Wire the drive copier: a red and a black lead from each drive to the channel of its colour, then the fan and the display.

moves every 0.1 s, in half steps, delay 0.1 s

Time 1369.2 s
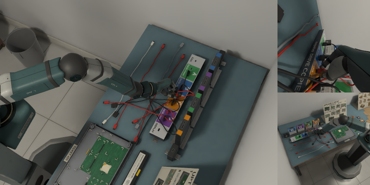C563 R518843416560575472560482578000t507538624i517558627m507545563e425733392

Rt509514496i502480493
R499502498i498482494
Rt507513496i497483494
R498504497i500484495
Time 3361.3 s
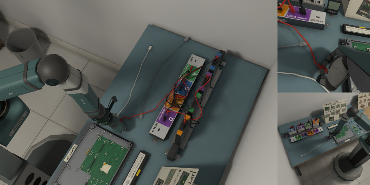C563 R451855389498583555553548430002t518534606i518559609m507544567e416712378

hold
hold
R498500497
hold
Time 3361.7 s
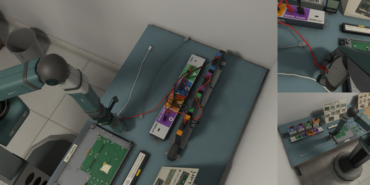C563 R450854389498583555552548430002t518534606i518559609m507544567e416711378

R496500498
hold
hold
hold
R498500497
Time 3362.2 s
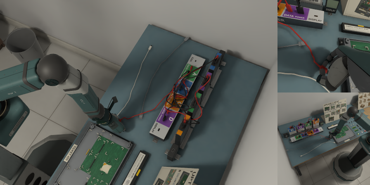C563 R450855389498583555553548430002t518534606i518559609m507544567e416711378

R494500495
hold
hold
hold
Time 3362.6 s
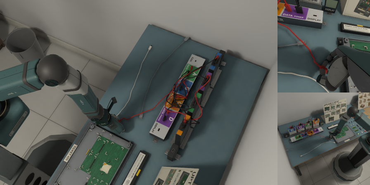C563 R449855388498583555553548430002t518534606i518559609m507544567e416711377

R495500496
R491498494
hold
hold
hold
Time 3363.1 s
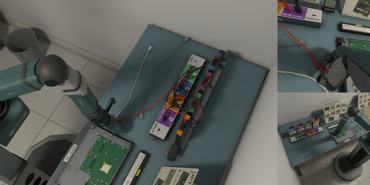C563 R448854387498584555553548430002t518534606i518559609m507544567e415711377

R495502496
R492500493
R494500495
hold
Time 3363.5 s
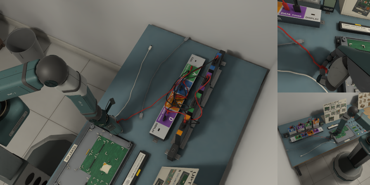C563 R447854387498584555553547429002t518534606i518559609m507544567e415711376

R500500500
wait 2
R496500498
R494500495
R494500495500500500500
